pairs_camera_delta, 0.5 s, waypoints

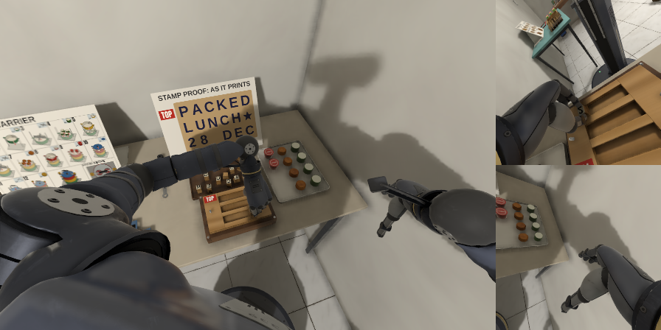R 328 109 482, 0 61 79, 49 -69 53, 96, tips 15 -12 123, 21 106 124, 4 106 125, -13 107 122, -28 104 102. L 17 151 683, 1 62 78, -32 -74 59, 6, tips 15 -32 124, 16 -60 125, 7 -45 63, -10 -43 56, -22 -41 51. Base. Head 29 52. Camera 709, 0 -61 -79

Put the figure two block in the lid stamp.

R: position x=+0 y=+0 z=+0 | L: position x=+0 y=+0 z=+0 rotation rx=+0.7 ry=-0.2 rz=+0.2 grip=+2 thumb thumb_x=+0 thumb_y=+2 thumb_z=+0 index index_x=+0 index_y=-1 index_z=+0 middle middle_x=+0 middle_y=+0 middle_z=+0 ring ring_x=+0 ring_y=+0 ring_z=+0 little little_x=+1 little_y=+1 little_z=+0 | base forward=+0 left=+0 turn_left=+0.0
